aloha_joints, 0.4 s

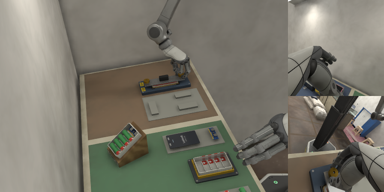R joints -20 88 -43 77 -40 61 26, 186 -598 50, -1 0 -100, -22 97 0, 19, tips 15 29 134, 26 64 136, 7 63 135, -11 43 66. L joints 18 25 -38 126 -15 -59 90, 611 67 340, 53 -61 -59, -85 -35 -40, 104, tips 9 10 133, 25 -112 135, 7 -113 135, -11 -113 131. Torso joints 916. Base. Camera 1149 425 944, -48 -66 -58, -76 64 -10
[0.307, 0.437, -0.666, 2.204, -0.264, -1.024, 1.569, 1.00, 0.009, 0.010, 0.133, 0.025, -0.112, 0.135, 0.007, -0.113, 0.135, -0.011, -0.113, 0.131, -0.341, 1.529, -0.750, 1.352, -0.702, 1.065, 0.448, 0.18, 0.015, 0.029, 0.134, 0.026, 0.064, 0.136, 0.007, 0.063, 0.135, -0.011, 0.043, 0.066, 0.916, 0.000, 0.000, 0.000]

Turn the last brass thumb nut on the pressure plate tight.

[0.310, 0.438, -0.665, 2.206, -0.261, -1.029, 1.569, 1.00, 0.009, 0.010, 0.133, 0.025, -0.112, 0.135, 0.007, -0.113, 0.135, -0.011, -0.113, 0.131, -0.817, 1.451, -0.392, 1.559, -0.149, 0.602, 0.704, 0.03, 0.016, 0.046, 0.130, 0.024, 0.053, 0.132, 0.006, 0.058, 0.133, -0.011, 0.045, 0.061, 0.914, 0.000, 0.000, 0.000]
